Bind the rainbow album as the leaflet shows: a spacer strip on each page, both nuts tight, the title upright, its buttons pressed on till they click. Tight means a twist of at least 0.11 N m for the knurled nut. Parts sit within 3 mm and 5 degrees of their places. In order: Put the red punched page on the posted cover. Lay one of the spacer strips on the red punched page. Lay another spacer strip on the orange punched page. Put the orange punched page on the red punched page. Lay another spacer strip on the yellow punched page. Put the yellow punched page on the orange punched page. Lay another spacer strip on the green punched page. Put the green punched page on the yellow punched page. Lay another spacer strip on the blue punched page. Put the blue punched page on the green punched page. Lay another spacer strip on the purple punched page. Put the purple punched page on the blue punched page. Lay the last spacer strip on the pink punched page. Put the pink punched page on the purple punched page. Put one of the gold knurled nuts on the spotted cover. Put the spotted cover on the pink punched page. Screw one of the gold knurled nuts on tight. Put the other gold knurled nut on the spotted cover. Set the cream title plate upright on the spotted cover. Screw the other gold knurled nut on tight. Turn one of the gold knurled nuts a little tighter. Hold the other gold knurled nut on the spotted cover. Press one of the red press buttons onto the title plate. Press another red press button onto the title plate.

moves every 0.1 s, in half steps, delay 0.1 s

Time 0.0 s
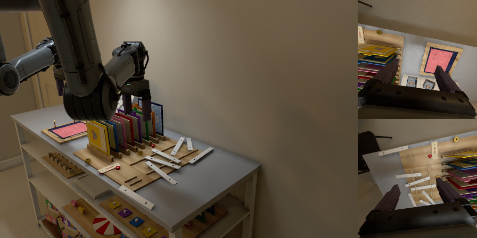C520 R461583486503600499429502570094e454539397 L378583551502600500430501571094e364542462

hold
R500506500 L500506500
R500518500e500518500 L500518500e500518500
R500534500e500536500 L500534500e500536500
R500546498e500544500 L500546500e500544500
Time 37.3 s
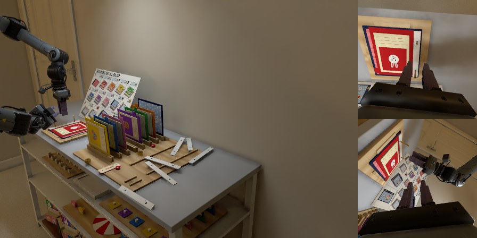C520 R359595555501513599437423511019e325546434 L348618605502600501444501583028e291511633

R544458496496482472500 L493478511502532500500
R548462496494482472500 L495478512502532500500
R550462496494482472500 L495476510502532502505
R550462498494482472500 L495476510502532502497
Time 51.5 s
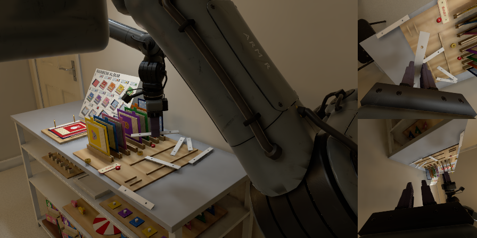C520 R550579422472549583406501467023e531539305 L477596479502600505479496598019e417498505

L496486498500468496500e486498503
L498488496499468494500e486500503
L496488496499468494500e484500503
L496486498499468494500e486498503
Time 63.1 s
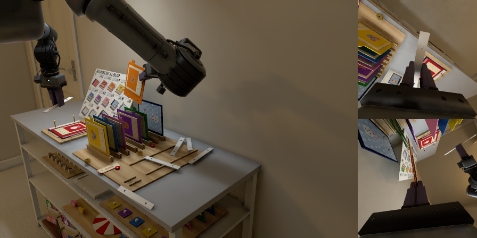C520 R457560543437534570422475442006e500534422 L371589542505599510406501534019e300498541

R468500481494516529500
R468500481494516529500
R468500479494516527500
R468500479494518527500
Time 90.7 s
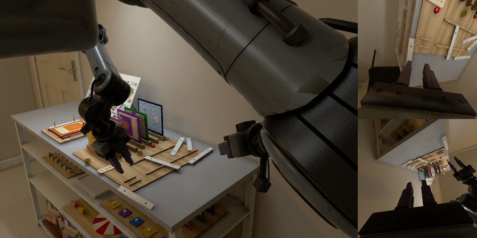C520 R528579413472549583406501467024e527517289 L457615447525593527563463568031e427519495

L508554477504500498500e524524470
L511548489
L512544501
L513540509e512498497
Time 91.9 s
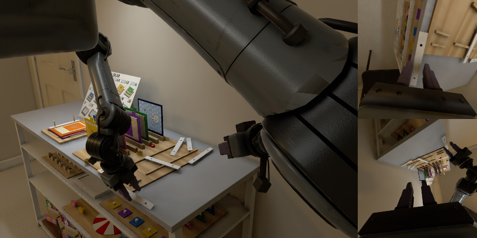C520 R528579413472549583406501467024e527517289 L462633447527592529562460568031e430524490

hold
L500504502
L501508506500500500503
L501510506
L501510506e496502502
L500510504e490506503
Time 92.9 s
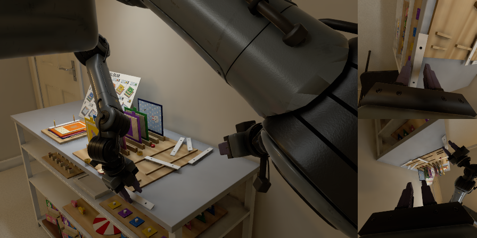C520 R528579413472549583406501467024e527517289 L463637449527592529562460568034e429525490

L500504500500500500505e494504501
Le490506501
hold
L502500500
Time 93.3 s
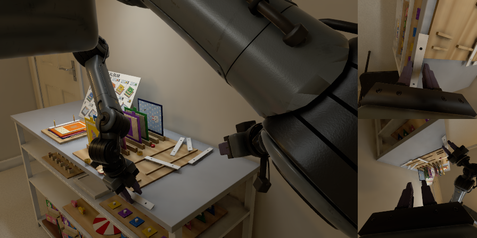C520 R528579413472549583406501467024e527517289 L462638449527592529562461568029e427525490

hold
hold
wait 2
L500500500500500500497
L500500500500500500497
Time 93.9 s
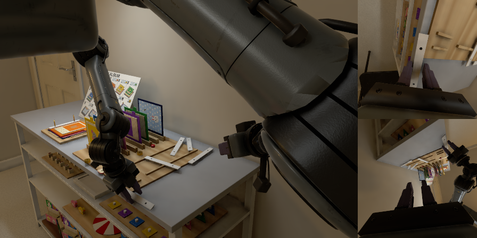C520 R528579413472549583406501467024e527517289 L463638449527592529562460568029e428525490

hold
L500500500500500500497
hold
L502498502500500500497
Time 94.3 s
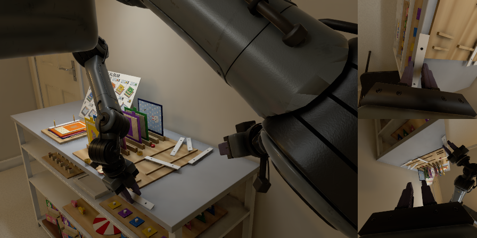C520 R528579413472549583406501467024e527517289 L462638449526592529562461568024e428525490

hold
L504498504500500498497
hold
L504498506502498498497
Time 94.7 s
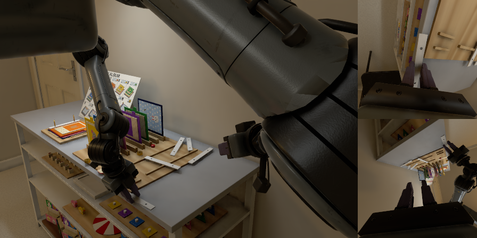C520 R527579412472549583406501467024e527517289 L462638448527592528563461568019e428525490

hold
L507498507502500500497
hold
L509496507502498498497
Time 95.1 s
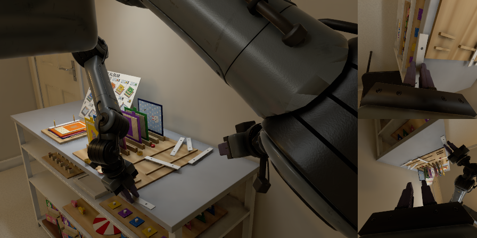C520 R527579412472549583406501467024e527517289 L462638448526592528563462567014e427526490

hold
L509496509502498498497
hold
L511494511502500496497
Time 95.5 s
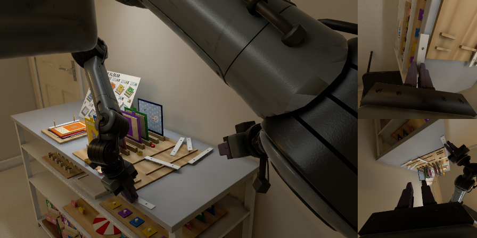C520 R527579412472549583406501467024e527517289 L461638447525593528563462568010e427526490

hold
hold
L504500506502498500497
hold
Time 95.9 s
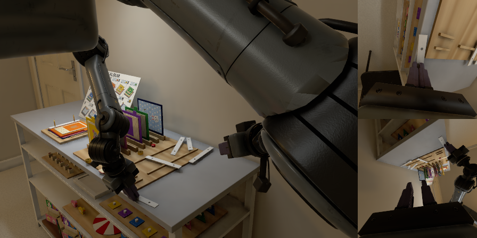C520 R528579413472549583406501467024e527517289 L463638449526592529562461568000e427525490

L500502500
hold
hold
hold
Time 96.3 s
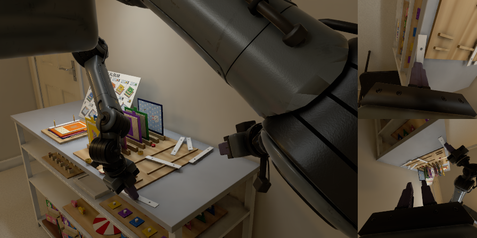C520 R528579413472549583406501467024e527517289 L463638449526592529562461568000e427526490

hold
hold
L500496500
L500490498498500500507
L500488500496500502500
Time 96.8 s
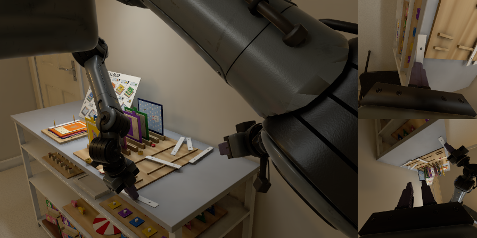C520 R528579413472549583406501467024e527517289 L463637449526592529562461568000e427525491

L502488502493498507515
L508490503485496511500
L510492503479494516525
L510494505477494518500
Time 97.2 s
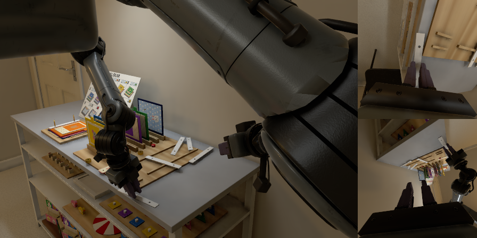C520 R528579413472549583406501467024e527517289 L464634449518596519563474573025e424524494

L508498501478494520505
L506502499477492518500
L504506498479492516500
L498506498485496513500
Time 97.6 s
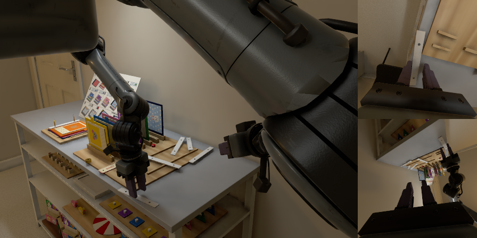C520 R528579413472549583406501467024e527517289 L465635449504600503560495579030e423523495

L498506496489498509500
hold
hold
hold
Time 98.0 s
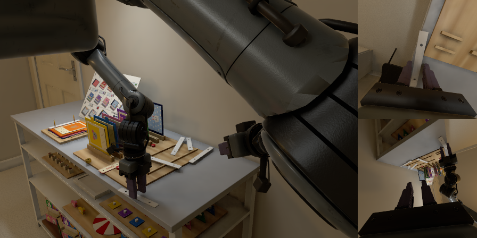C520 R528579413472549583406501467024e527517289 L465636449500600498560501580030e423523494

L500502502
L500508502
L500510500500498500503
L500510498
L500510498e506500497
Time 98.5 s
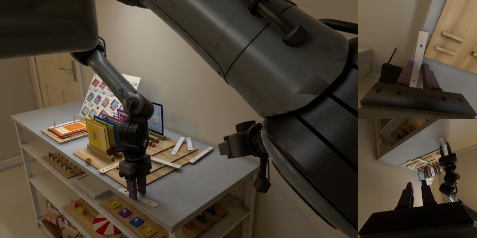C520 R528579413472549583406501467024e527517289 L465638449500600498559501581033e423524494

L500510500500500500496
L500508500
hold
L500504500500500500506
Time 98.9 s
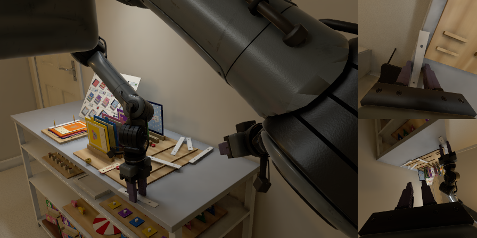C520 R528579413472549583406501467024e527517289 L465639449500600498559501581032e424524493

L500504500
L500500500
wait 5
L498500500500500500497
hold
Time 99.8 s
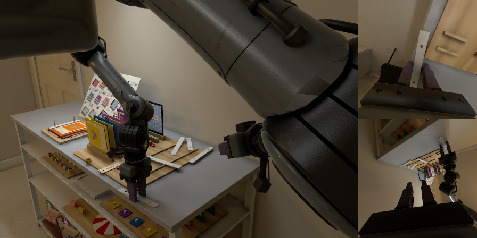C520 R528579413472549583406501467024e527517289 L465639449500600498559501581029e424524493

L500500500500500500497
L500500500500500500497
L500500500500500500497
L500500500500500500497
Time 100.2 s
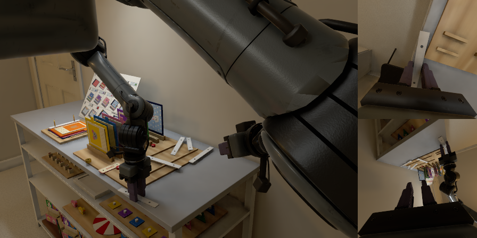C520 R528579413472549583406501467024e527517289 L465639449500600498559501581023e424524493

L500500500500500500497
L500500500500500500497
L500500500500500500497
hold
L500500500500500500497
L500500500500500500497
L500500500500500500497
L500500500500500500497
L500500500500500500497
L500500500500500500497
L500500500500500500497
L500500500500500500497
L500494500500500500497
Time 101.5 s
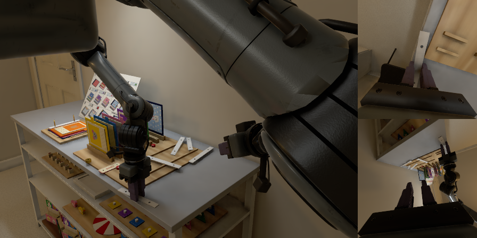C520 R528579413472549583406501467024e527517289 L465639449500600498559501581019e424524493

L500488500500500500497
L502484502500500500497
L504482504500498500497
L507478507500496500497
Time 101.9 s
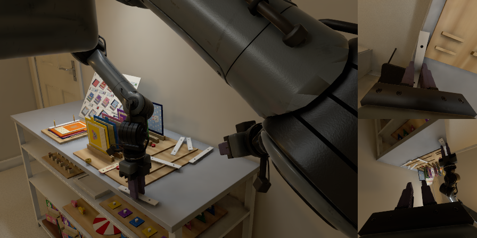C520 R528579413472549583406501467024e527517289 L465636449500600498559501581019e423523494

L509476511500492500500
L515472517500488500500
L522468522500484498500
L526468528500480498500
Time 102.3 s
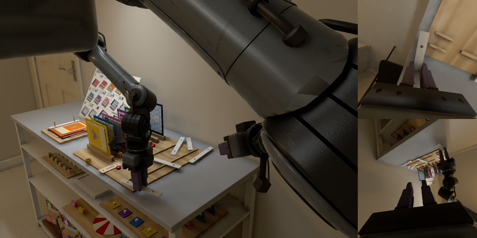C520 R528579413472549583406501467024e527517289 L469629453501600498551501586019e423520497

L525468530500478500500
L521466528500476498500
L513464529500472498500
L503462530502470498500e486478519
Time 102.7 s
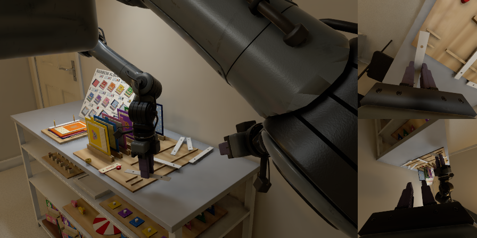C520 R528579413472549583406501467024e527517289 L473622459503600499534501594019e421517500

L499462530502470498500
L497462530500468498500
L497462530500468498500
L497462530500468498500
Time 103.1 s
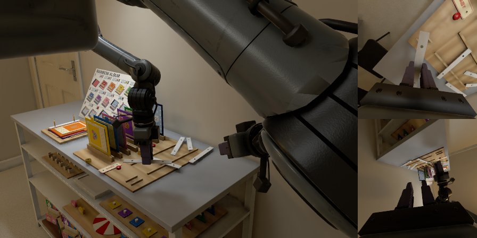C520 R528579413472549583406501467024e527517289 L472613466505600500510499600019e416512504

L498460528500468498500
L498458528500468498500
L498460528502468498500
L495462531502468498500
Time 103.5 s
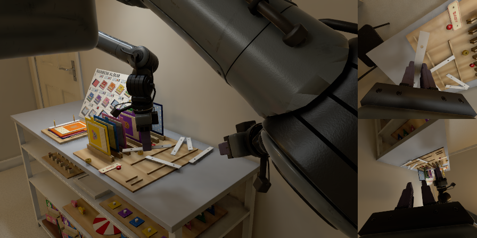C520 R528579413472549583406501467024e527517289 L471604472506600502484499599019e411508508

L494462529500468496500
L496466528500468496500e483476513
L496470526500468498500e493468515
L498474522500468498500e497468512
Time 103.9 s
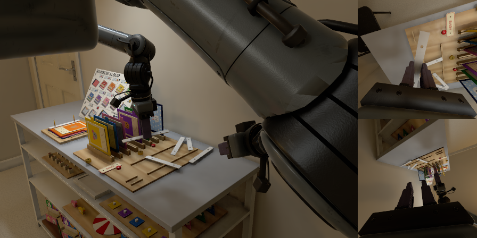C520 R528579413472549583406501467024e527517289 L470597478508600504463500593019e407505510

L498478522500468498500e495476508
L498480520500468498500
L500482518500470498500
L501484516500474498500
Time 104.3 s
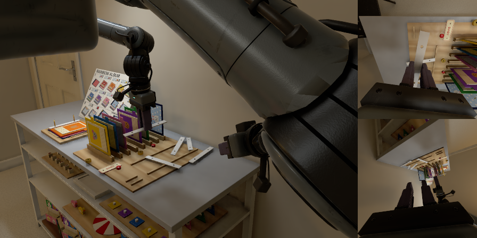C520 R528579413472549583406501467024e528517289 L469591483509599506439501579019e405499512

L501486514502478498500e500482504
L499490508502486500500e504478506
L498496504500492500497e504484504
L500500502498496500497
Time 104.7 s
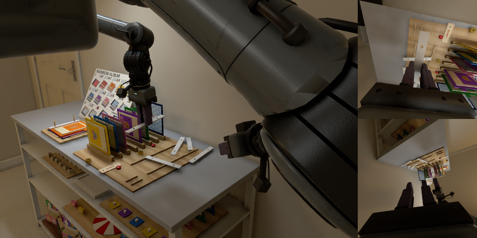C520 R528579413472549583406501467024e527517289 L469589485509599507430501571019e405496513

L500500500500500500497
L500498500500500500497
L500500500500500500497
L500500502500500500497
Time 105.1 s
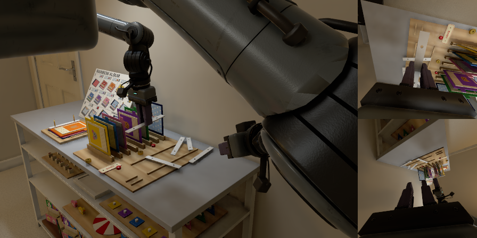C520 R528579413472549583406501467024e527517289 L469589485509599507429501571019e405495513

L500500500500500500497
L500500500500500500497
L500500500500500500497
L500500500500500500497
L500500500500500500497 B500501501
L500500500500500500497 B500505510
L500500500500500500497 B500511524
B499518540
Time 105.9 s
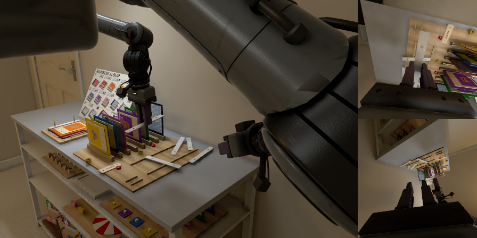C520 R526579415470549582406501465024e529517294 L466589486509599507428501569019e399496514

B498525552
B498529561
B498531567
B498532568
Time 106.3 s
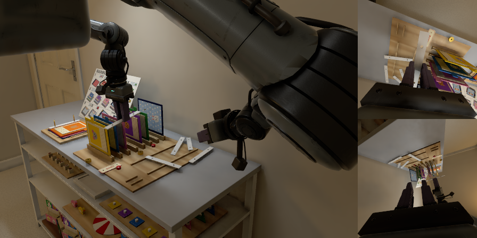C520 R510579439456549576414501450024e534517322 L439589499507599509417501556019e366496514

B498530564
B498527557
B498522547
B499515533
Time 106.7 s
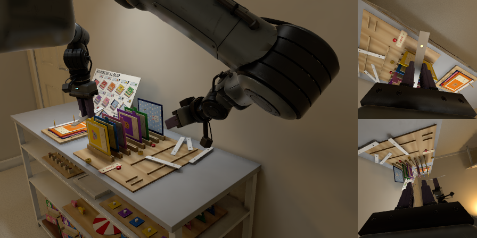C520 R487579461443549566425501434024e533517349 L406589506506599510408501539019e333496508

B500507517
B502505505
L504500498500500500497 B508512499
L498498502500500500497 B517524499
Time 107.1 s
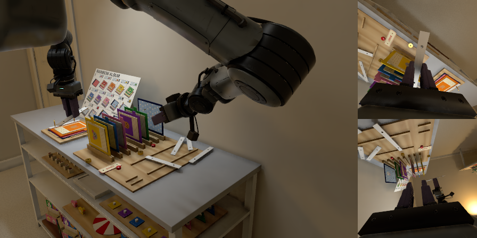C520 R481579466440549563428501431024e531517355 L398589508505599510406502535019e327496508

L495498508500500500497 B524536499
L497498506500500500497 B528543500
L496500500500500500497 B530546500
L498500500500500500497 B529543499
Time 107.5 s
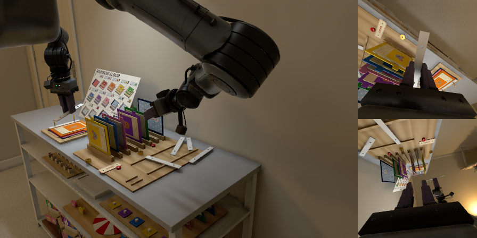C520 R469579482440549563428501431024e518517373 L386589524505599510406501535019e314496526

L500500500500500500497 B525537499
L504500498500500500497 B518527500
B509514500
hold
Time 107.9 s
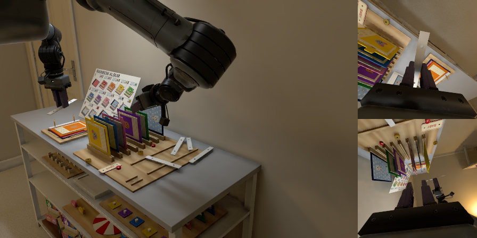C520 R458579497440548564428501431024e509517385 L375589539505599510406501535019e305496538

hold
hold
hold
L498500500500500500497
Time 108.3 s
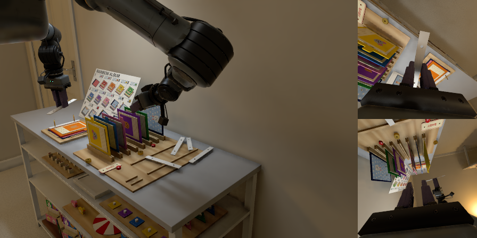C520 R459579496440549564428501431024e510517384 L376589538505599510406501535019e306496538

L500500500500500500497
L500500500500500500497
L500500500500500500497
L500500500500500500497
L500500500500500500497
L500500500500500500497
L500500500500500500497
L500500500500500500497
L500500500500500500497
L500500500500500500497
L500500500500500500497
L500500500500500500497
L500500500500500500497
L500500500500500500497
L500500500500500500497
R492506501 L500500500500500500497
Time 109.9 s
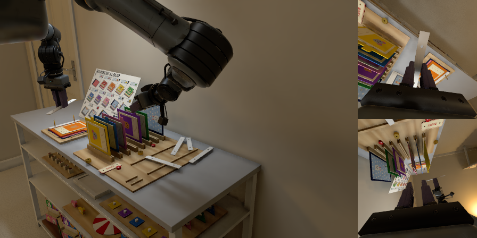C520 R459579497440549564428501431024e509517384 L376589538505599510406501535019e305496538

R476516504500498500500 L500500500500500500497
R458528506500496500500 L500500500500500500497
R446536507500496500500 L500500500500500500497
R440540505500496500500
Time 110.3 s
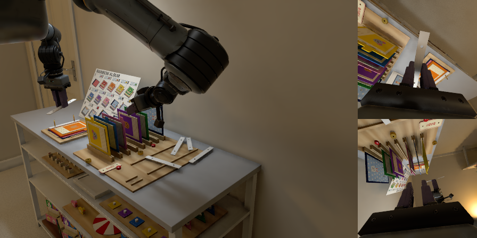C520 R452584498439549562429501430024e505524387 L376589538505599510406501535019e306496538

R438542505500496500500 L498500500500500500497
R443542509 L500500500500500500497
R451540510500498500500 L500500500500500500497
R463536511
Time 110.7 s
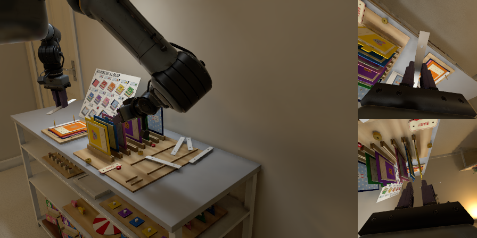C520 R440592499437548561431501428024e500532389 L376589538505599510406501535019e306496538

R473534512500498500500 L500500500500500500497
R483532512 L500500500500500500497
R489526509 L500500500500500500497
R494520504 L500500500500500500497
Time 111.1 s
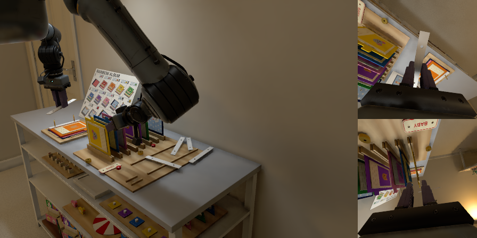C520 R433600502436548560432501427024e494539394 L376589538505599510406501535019e306496538

R498512504 L500500500500500500497
R500506502 L500500500500500500497
L500500500500500500497
R500502500 L500500500500500500497
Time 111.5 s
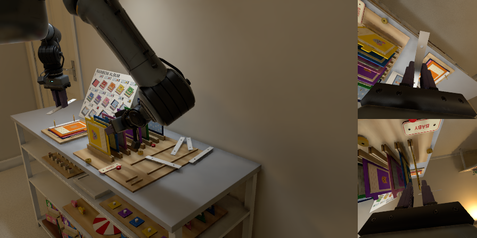C520 R433603503436548560432501427024e493539395 L376589538505599510406501535019e306496538

L500500500500500500497
L500500500500500500497
R494502504 L500500500500500500497
R487508513 L500500500500500500497
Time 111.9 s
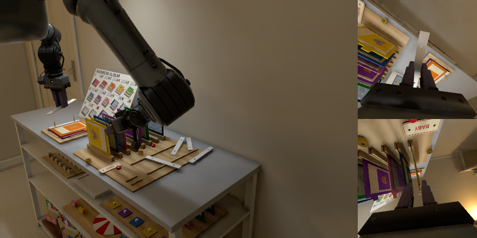C520 R433603503436548560432501427024e493540395 L376589538505599510406501535019e306496538

R480514520 L500498500500500500497
R474518524 L500498500500500500497
R474520524
R476518524 L500500500500500500497
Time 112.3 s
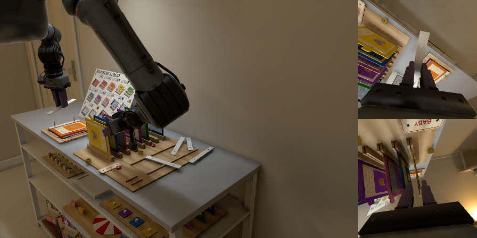C520 R428606507436548560432501427024e488544400 L376589538505599510406501535019e306496538

R482516520 L500500500500500500497
R489510513 L500500500500500500497
R495504506 L500500500500500500497
R500502502 L500500500500500498497
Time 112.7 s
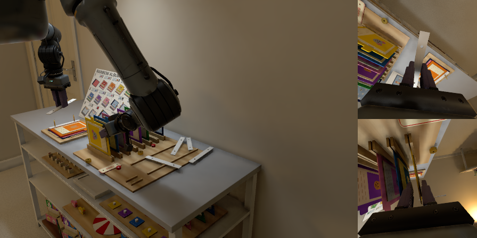C520 R424609511436548560432501427024e486547403 L376589538505599510406501535019e306496538

L500500500500500498497
hold
R500500500500498500476 L502500500500500502497
L500500500500500502497
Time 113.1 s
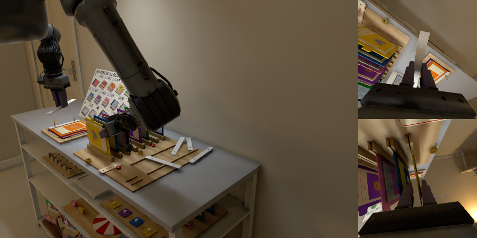C520 R424610511436548560432501427024e486547404 L376589538505599510406502535019e306496538

hold
hold
L500500500500500500497
L502500502500500500497
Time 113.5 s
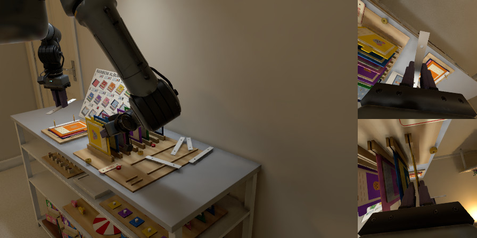C520 R424610511436548560432501426006e486546404 L376589538505599510406501535019e306496538

L502500500500500500497
L500500500500500498497
hold
L500500500500500500500
